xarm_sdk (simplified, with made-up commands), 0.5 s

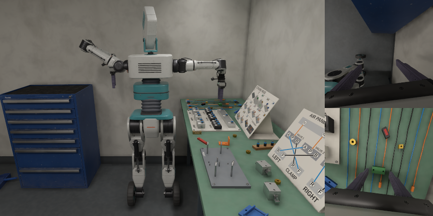R 375 -629 62, 0 0 -100, 100 -2 0, 76. L 344 369 210, 0 0 -100, 98 17 0, 128. Base. Camera -1684 -124 602, 96 2 -29, 2 -100 -2
right.set_servo_cartesian([374.8, -628.9, 62.4, 180.0, -0.1, 89.0])
right.set_gripper_position(506)
left.set_servo_cartesian([344.3, 369.3, 209.9, -179.9, -0.1, 100.0])
left.set_gripper_position(850)
base.move(0.0, 0.0, 0.0)

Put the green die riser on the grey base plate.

right.set_servo_cartesian([373.2, -631.3, 57.7, 180.1, 0.0, 89.0])
left.set_servo_cartesian([344.4, 369.4, 209.7, -179.9, -0.1, 100.0])
